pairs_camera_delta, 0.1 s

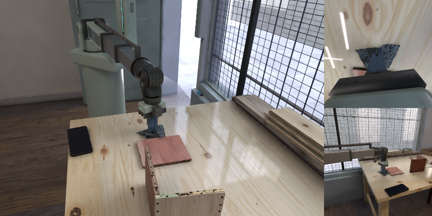R -38 83 972, -2 88 48, 83 -25 49, 3. Camera 559, 2 -87 -49

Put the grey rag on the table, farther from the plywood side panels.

position x=+21 y=-5 z=+13 rotation rx=+0.3 ry=+0.0 rz=+0.0 grip=-3
